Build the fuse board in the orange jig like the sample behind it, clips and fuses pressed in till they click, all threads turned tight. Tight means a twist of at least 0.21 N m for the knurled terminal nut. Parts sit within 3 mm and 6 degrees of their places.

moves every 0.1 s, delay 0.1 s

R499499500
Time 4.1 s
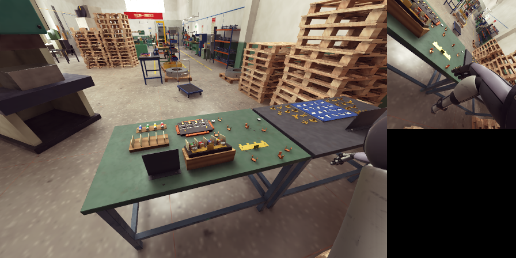C536 R619590305500600500498500600081t513490603i518589604m503590605r489590602e554522266 E499537

hold
Ri501500500r500491501
Rm501500500r500464495
Ri502500500m502500500r502447473
Rr502458456
hold
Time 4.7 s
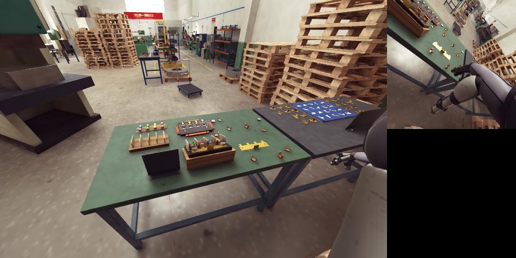C536 R619590305500600500498500600081t513490603i519589604m504590605r489552595e554522266 E499537

Rr501496482
Rr500499494
Rr500500496
B500499502
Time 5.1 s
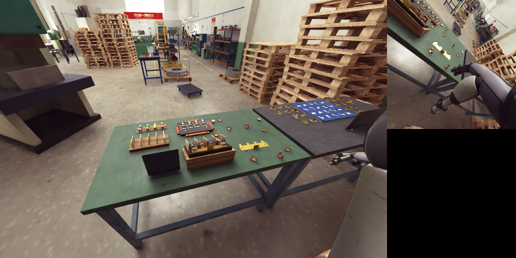C536 R619590305500600500498500600081t513489603i520589604m505590605r492533559e554522266 E499537

Rr500501498 B498497506
B497495512
B495492519
B494489526
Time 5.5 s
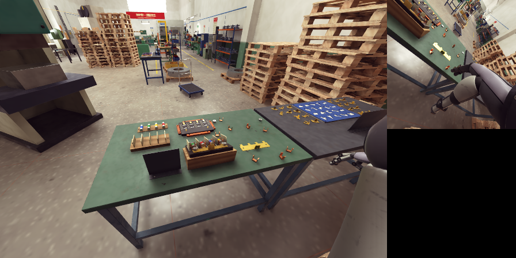C536 R619590305500600500498500600081t513489603i520589604m505590605r491534556e555522266 E499537

B492485532
B490483537
B489481543
B488478549
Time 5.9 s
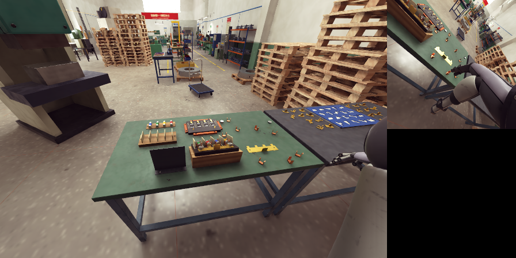C536 R619590305500600500498500600081t513489603i520589604m505590605r491534556e555522266 E499537

B487475555
B486473560
B485471564
B484469568
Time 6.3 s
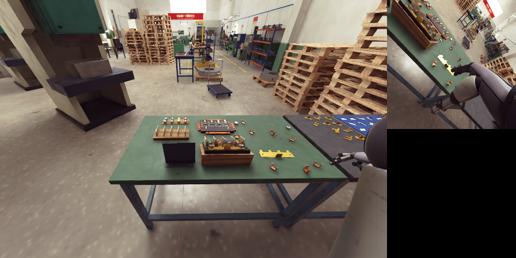C536 R619590305500600500498500600081t513489603i520589604m505590605r491534556e555522266 E499537

B483467572
B482466576
B481464580
B481463583
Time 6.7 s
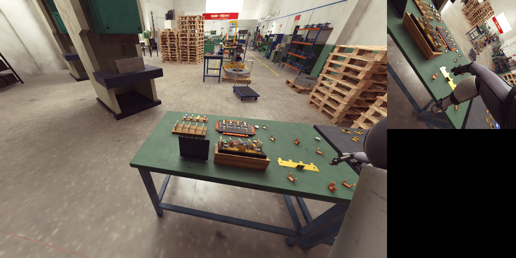C536 R619590305500600500498500600081t513489603i520589604m505590605r491534556e554522266 E499537

B481462585
B481461586
B480460588
B479459589
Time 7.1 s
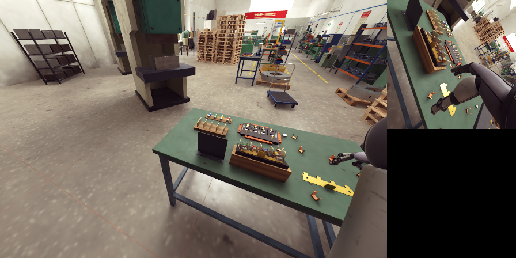C536 R619590305500600500498500600081t513489603i520589604m505590605r491534556e554522267 E499537

B479459590
B480459590
B480459589
B480460588
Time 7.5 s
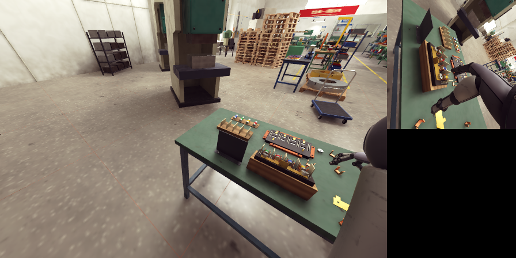C536 R619590305500600500498500600081t513489603i520589604m505590605r491534556e554522267 E499537

B480461587
B481461585
B481462583
B482464580
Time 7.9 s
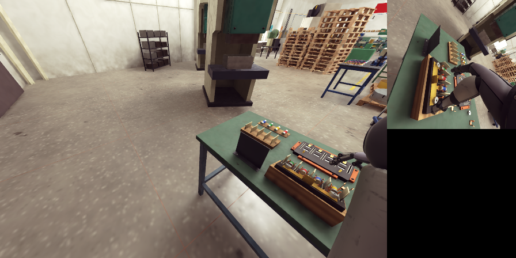C536 R619590305500600500498500600081t513489603i520589604m505590605r491534556e554522267 E499537

B482466577
R498499500 B483467573
B483468570
B484470565
